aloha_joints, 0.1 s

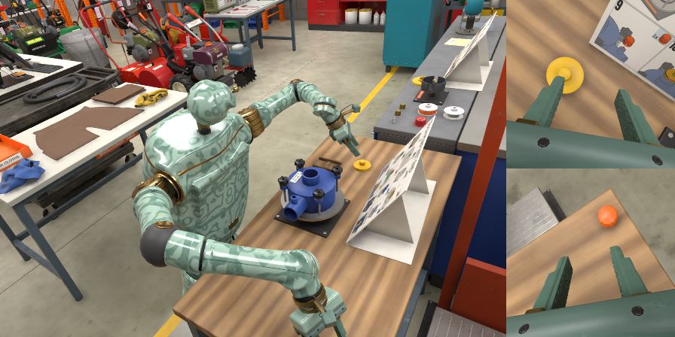R joints 128 36 -125 76 -108 68 42, 706 -312 935, 45 -12 -89, -34 -94 -4, 45. L joints 121 88 -95 134 -146 106 38, 463 414 966, 48 23 -84, 44 -90 0, 60. Torso joints 212. Base. Camera 879 -692 1717, -53 63 -57, 81 57 -13
[2.107, 1.540, -1.659, 2.341, -2.541, 1.844, 0.657, 0.54, 2.231, 0.636, -2.190, 1.330, -1.878, 1.180, 0.730, 0.41, 0.212, 0.000, 0.000, 0.000]

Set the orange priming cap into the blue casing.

[2.107, 1.538, -1.659, 2.341, -2.541, 1.846, 0.654, 0.54, 2.134, 0.581, -2.165, 1.059, -1.793, 1.167, 0.490, 0.41, 0.212, 0.000, 0.000, 0.000]
